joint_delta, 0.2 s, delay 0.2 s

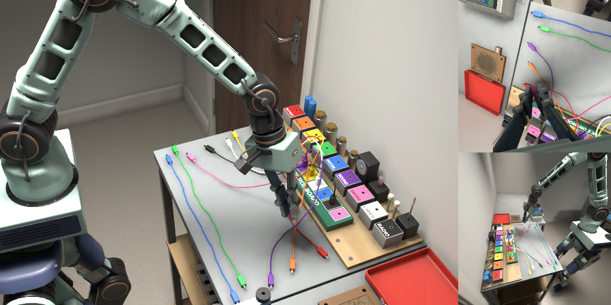R joints 15 26 -2 111 -18 29 -41, 520 -195 134, 20 -23 -95, -60 74 -31, 11. Torso joints 398. Base. Camera 159 -909 1009, 22 71 -67, 95 -30 0

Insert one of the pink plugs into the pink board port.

R578520569500627419501489
